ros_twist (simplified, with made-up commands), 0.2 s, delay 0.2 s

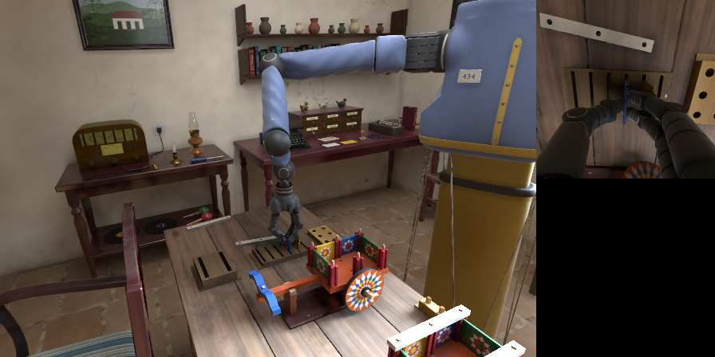R 593 -464 67, 0 0 -100, -92 38 0, 0, tips 0 -12 176, 15 11 178, -15 11 178. Base. Camera 1353 223 676, -66 -67 -34, -70 71 -4

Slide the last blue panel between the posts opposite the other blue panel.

twist: {linear: {x: 0.000, y: 0.000, z: 0.016}, angular: {x: 0.00, y: 0.00, z: 0.00}}
gripper: {position: 0.000}
thumb: {thumb_x: 0.000, thumb_y: 0.000, thumb_z: 0.000}
index: {index_x: 0.000, index_y: 0.000, index_z: 0.000}
middle: {middle_x: 0.000, middle_y: 0.000, middle_z: 0.000}
cmd_vel: {linear: {x: 0.000, y: 0.000}, angular: {z: 0.00}}
